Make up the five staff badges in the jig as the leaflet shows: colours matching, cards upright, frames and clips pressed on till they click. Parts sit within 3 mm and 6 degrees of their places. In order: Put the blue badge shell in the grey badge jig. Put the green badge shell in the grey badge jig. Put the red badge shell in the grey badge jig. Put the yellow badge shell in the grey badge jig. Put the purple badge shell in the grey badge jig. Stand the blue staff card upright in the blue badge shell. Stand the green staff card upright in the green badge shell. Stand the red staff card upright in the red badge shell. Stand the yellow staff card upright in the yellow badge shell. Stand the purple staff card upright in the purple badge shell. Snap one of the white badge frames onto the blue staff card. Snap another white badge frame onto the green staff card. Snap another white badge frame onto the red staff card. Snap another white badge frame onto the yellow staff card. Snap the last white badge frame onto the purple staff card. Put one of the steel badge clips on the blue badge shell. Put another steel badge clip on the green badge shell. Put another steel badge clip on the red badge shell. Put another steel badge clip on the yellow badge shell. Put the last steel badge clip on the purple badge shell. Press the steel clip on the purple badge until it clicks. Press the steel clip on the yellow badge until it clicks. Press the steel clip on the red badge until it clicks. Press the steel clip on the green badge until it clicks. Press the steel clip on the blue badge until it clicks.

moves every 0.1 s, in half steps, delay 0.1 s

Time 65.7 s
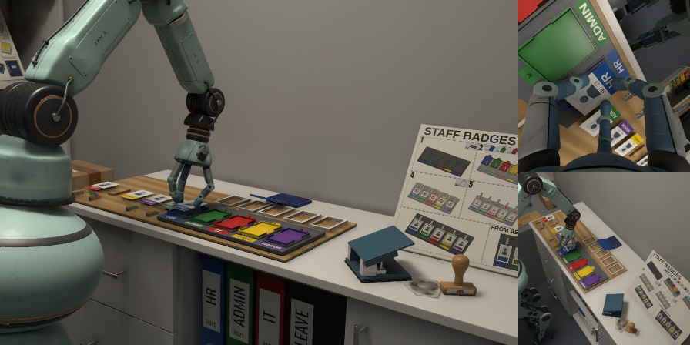C513 R455603619481595474403486522041t500468646i520511644m475518646e434473596

hold
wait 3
R501504498499502510500
R501506498497502520500
R503506499498502516500
R500506500
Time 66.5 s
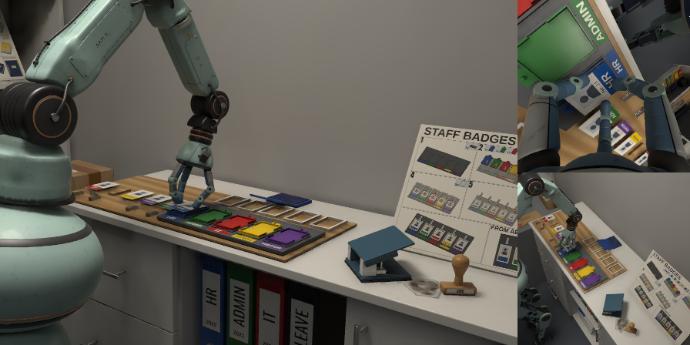C513 R455604618472592473405478523041t500468646i520511644m475518646e438476597

R501504503
R502502505501500498500
R504502501506500496500
R501504498508500494500
R501502496506500496500
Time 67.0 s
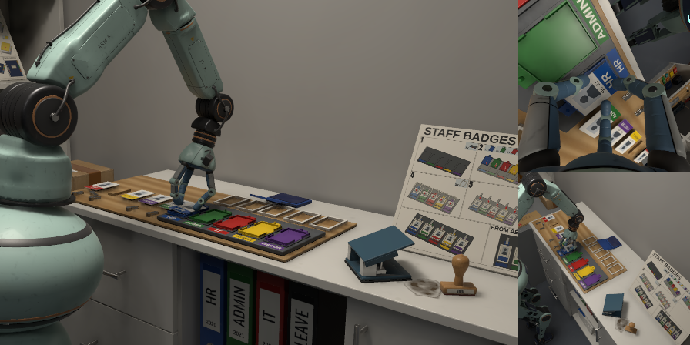C513 R455605619473593476405478523040t500468646i520511644m476518646e438475597

R503502497501500496500
R500504500497500490500
R496506501492500487500
hold
R497502501497498497500
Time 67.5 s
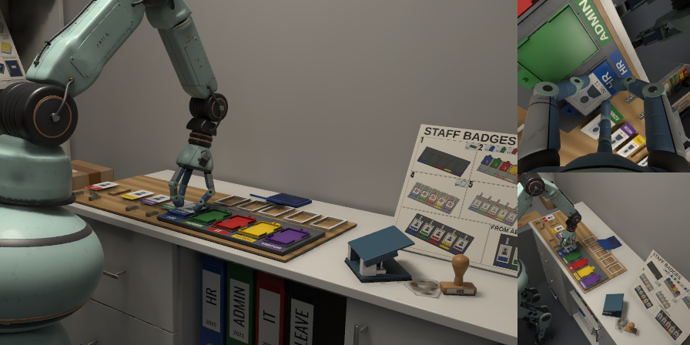C513 R455606618480594474404486523040t500468646i520511644m476519646e436475598

R500500500
hold
Ri501500500m505494498
Rt500502499i503502501m502495499
Rt500497500i509505502m496498500
Rt500494500i512507503m492501501
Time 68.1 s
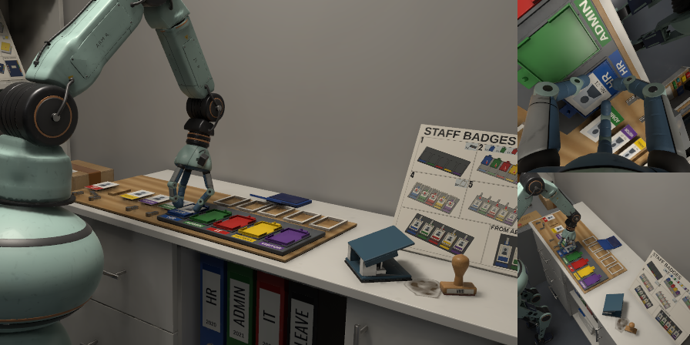C513 R455606618481594473403487523042t500468646i521512644m475518646e436475598

Ri510506502m491501501
Rm491502501
Rm491501501
Rm492501501
Rm492501501
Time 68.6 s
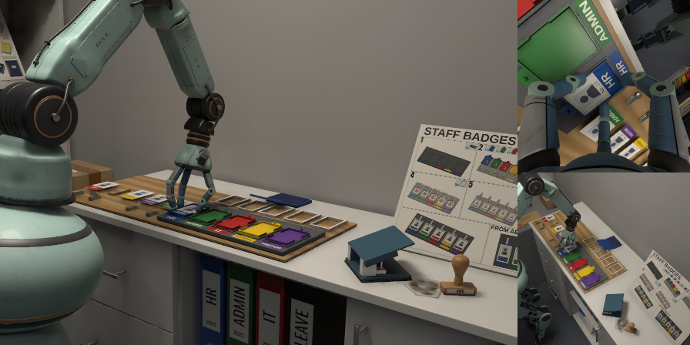C513 R455606618481594473403487522057t500462646i532519646m470519646e436475598

R500502500
Rm495501501
R500500500
R498496499
R498492499
R499486497m499501501
